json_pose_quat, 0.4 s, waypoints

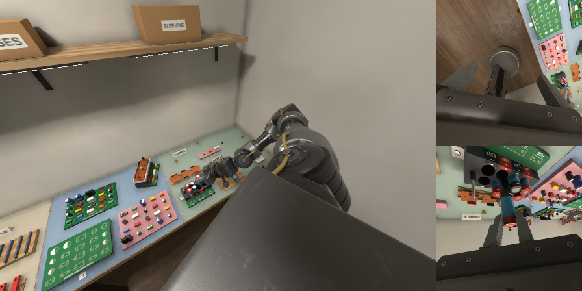R 449 -352 149, 66 25 -71, -35 94 0, 25. L 420 290 559, 0 0 -100, 50 -87 0, 110. Base. Head -52 44. Camera 101 -65 806, 44 -57 -69, -79 -61 0
{"right": {"position": [0.449, -0.352, 0.149], "rotation": [0.378, -0.162, 0.909, 0.070], "gripper": 0.025}, "left": {"position": [0.420, 0.290, 0.559], "rotation": [0.002, 0.966, 0.258, -0.001], "gripper": 0.110}, "base": [0.000, 0.000, 0.000], "head": [-0.910, 0.765]}

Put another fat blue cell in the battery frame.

{"right": {"position": [0.449, -0.352, 0.144], "rotation": [0.378, -0.163, 0.909, 0.069], "gripper": 0.000}}
